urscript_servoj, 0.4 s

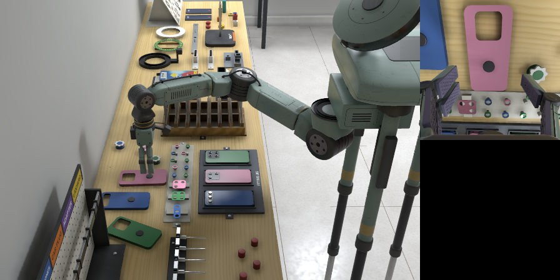R joints 48 100 -86 80 100 -96 30, 807 -79 73, -1 0 -100, 3 -100 0, 92. Torso joints 618. Base. Camera 591 1365 1120, 0 -83 -55, -100 0 -1
servoj([0.8392, 1.7452, -1.5097, 1.3880, 1.7404, -1.6721, 0.5320])
rq_move(60)
set_torso([0.618])
set_base([0.000, 0.000, 0.0000])

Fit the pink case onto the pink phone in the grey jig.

servoj([0.7940, 1.7152, -1.5289, 1.3180, 1.7023, -1.6470, 0.4967])
set_base([0.000, 0.000, -0.0001])
